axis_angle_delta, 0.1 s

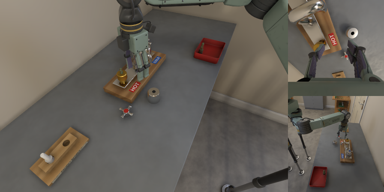R 729 -27 889, -1 1 -100, -97 23 1, 67. Base. Camera 445 286 1243, 40 -50 -77, -80 -60 -3

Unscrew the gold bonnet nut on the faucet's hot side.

position: 4.5 0.6 0.9; rotation: -0.10 -0.07 -0.99 4.0
base: 0.0 0.0 0.0
